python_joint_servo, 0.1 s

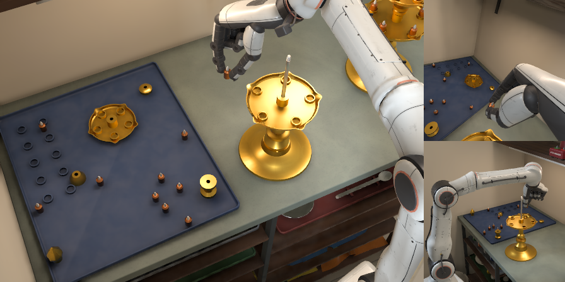R joints 20 3 88 16 79 -63, 613 -23 246, -2 30 -95, 95 30 7, 2, tips 21 49 176, 23 81 178, 9 64 89, -14 60 80, -31 59 72. Torso joints 283. Base. Camera -40 506 1182, 46 -34 -82, -60 -80 -1
arm.servo_j([0.346, 0.044, 1.535, 0.286, 1.386, -1.098])
arm.gripper.move(0.002)
arm.move_thumb(0.021, 0.049, 0.176)
arm.move_index(0.023, 0.081, 0.178)
arm.move_middle(0.009, 0.064, 0.089)
arm.move_ring(-0.014, 0.060, 0.080)
arm.move_little(-0.031, 0.059, 0.072)
torso.move(0.283)
base.move(0.000, 0.000, 0.000)

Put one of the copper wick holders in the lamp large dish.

arm.servo_j([0.455, 0.082, 1.463, 0.238, 1.555, -1.256])
arm.gripper.move(0.000)
arm.move_thumb(0.022, 0.062, 0.173)
arm.move_index(0.025, 0.068, 0.174)
arm.move_middle(0.009, 0.063, 0.089)
arm.move_ring(-0.014, 0.060, 0.079)
arm.move_little(-0.030, 0.059, 0.072)
